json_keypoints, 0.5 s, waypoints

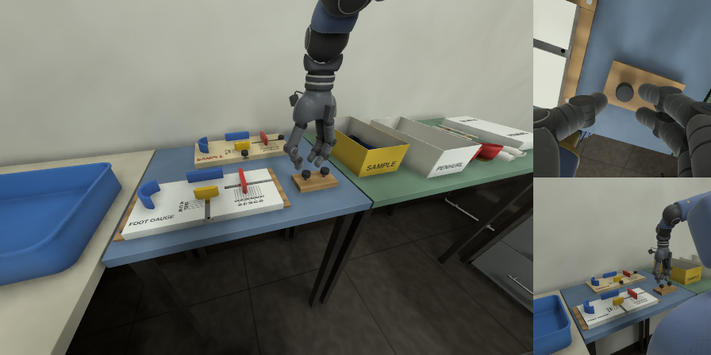R 548 -171 86, 0 1 -100, 40 -92 -1, 33, tips 0 -28 176, 15 27 178, -15 27 178. Base. Camera 141 -14 335, 80 -9 -59, -11 -99 0
{"arm": {"points": [548.2, -171.9, 205.8, 537.1, -147.0, 85.9, 558.4, -195.4, 85.6], "thumb": [0.0, -28.1, 176.4], "index": [15.2, 27.2, 178.4], "middle": [-15.2, 27.3, 178.1]}, "base": [0.0, 0.0, 0.000]}

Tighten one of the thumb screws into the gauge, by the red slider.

{"arm": {"points": [547.4, -172.7, 194.5, 536.2, -148.0, 74.6, 557.4, -196.5, 74.4], "thumb": [0.0, -28.2, 176.3], "index": [15.2, 26.2, 178.4], "middle": [-15.2, 27.3, 178.0]}, "base": [0.0, -0.1, 0.000]}
